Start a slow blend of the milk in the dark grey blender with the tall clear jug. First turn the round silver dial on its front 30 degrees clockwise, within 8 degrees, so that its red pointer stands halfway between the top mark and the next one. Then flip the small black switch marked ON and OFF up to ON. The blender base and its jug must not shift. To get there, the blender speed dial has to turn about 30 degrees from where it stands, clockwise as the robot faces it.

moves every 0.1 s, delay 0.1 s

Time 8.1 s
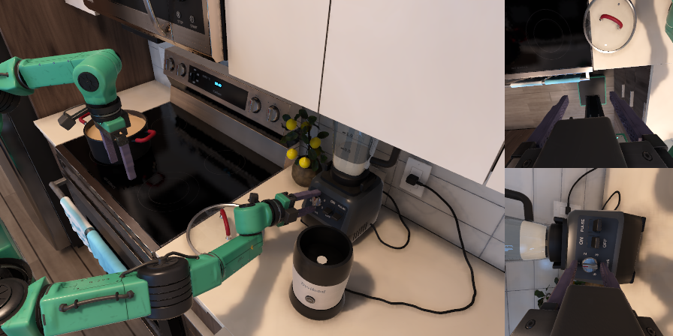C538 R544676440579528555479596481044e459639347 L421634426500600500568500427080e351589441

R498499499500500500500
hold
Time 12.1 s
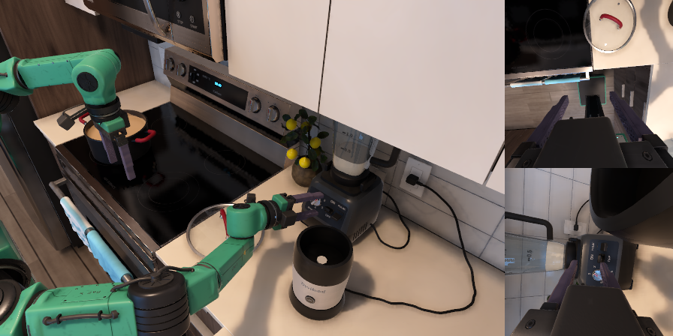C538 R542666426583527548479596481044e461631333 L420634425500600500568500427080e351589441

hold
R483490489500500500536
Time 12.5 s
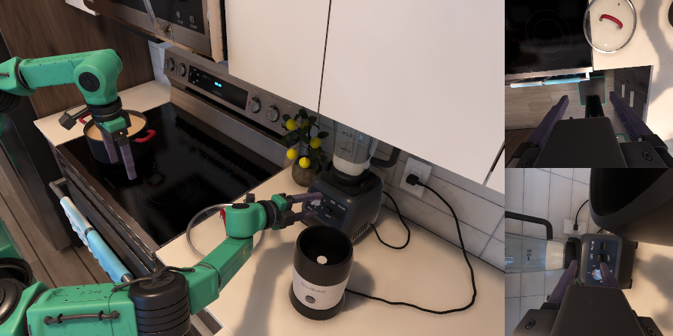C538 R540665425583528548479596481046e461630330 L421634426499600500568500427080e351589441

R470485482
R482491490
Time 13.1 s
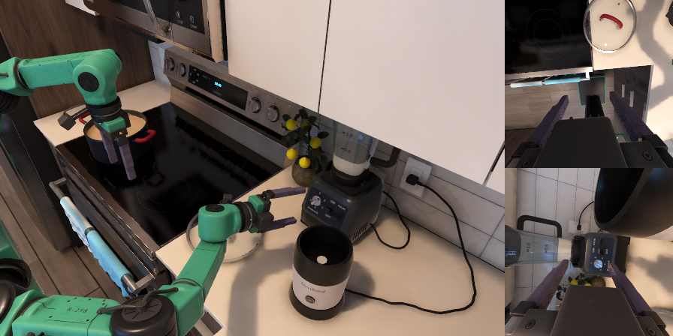C538 R528659418583528549479596481080e459627319 L421634426499600500568500427080e351589441

hold
hold
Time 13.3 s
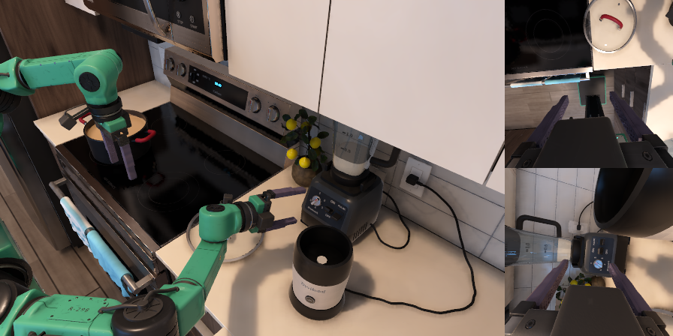C538 R528659418583528548479596481080e459627319 L421634426499600500568500427080e351589441

hold
hold
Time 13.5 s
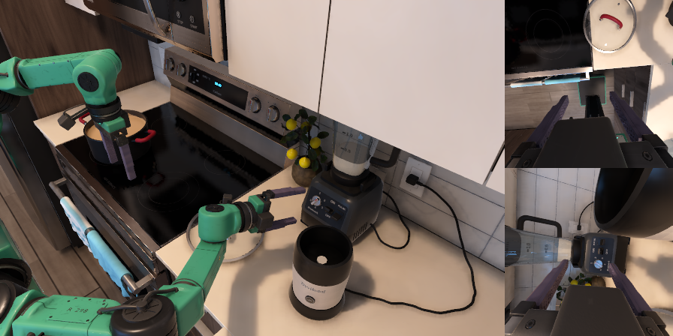C538 R528659418583528548479596481080e459627319 L420634425500600500568500427080e351589441

hold
hold
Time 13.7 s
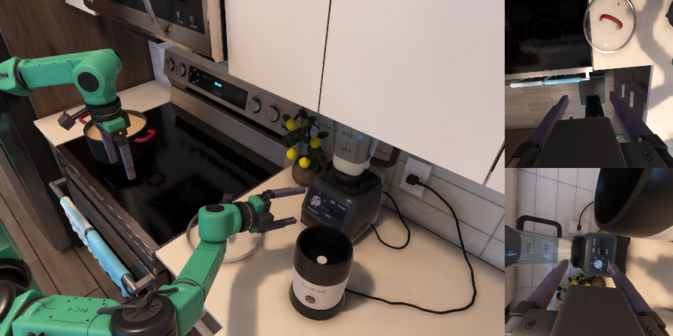C538 R528659418583528548479596481080e459627319 L421634425500600500568500427080e351589441

hold
hold
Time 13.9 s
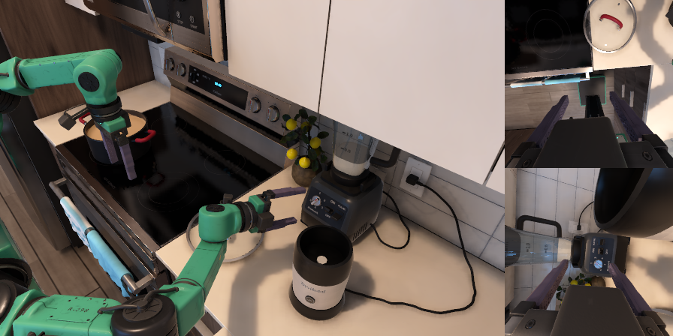C538 R528659418583528548479596481080e459627319 L421634425500600500568500427080e351589441

hold
hold
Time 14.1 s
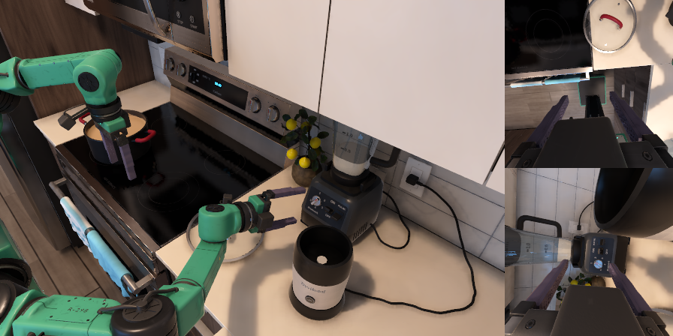C538 R528659418583528548479596481080e459627319 L421634425500600500568500427080e351589441

hold
hold
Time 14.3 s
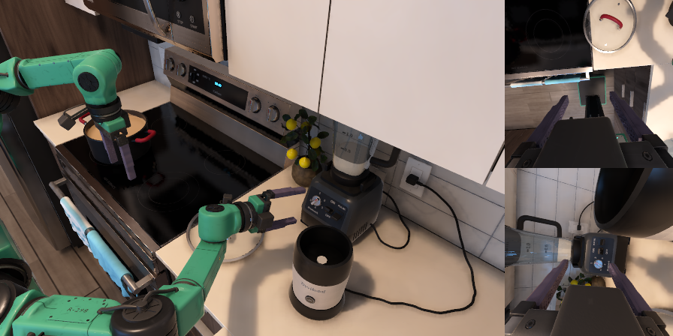C538 R528659418583528548479596481080e459627319 L421634425500600500568500427080e351589441

hold
hold
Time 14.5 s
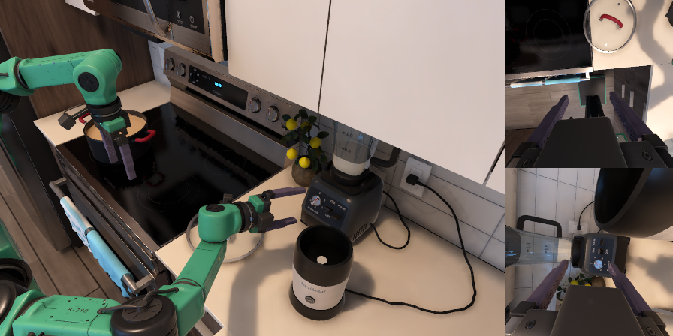C538 R528659418583528548479596481080e459627319 L421634425500600500568500427080e351589441

done
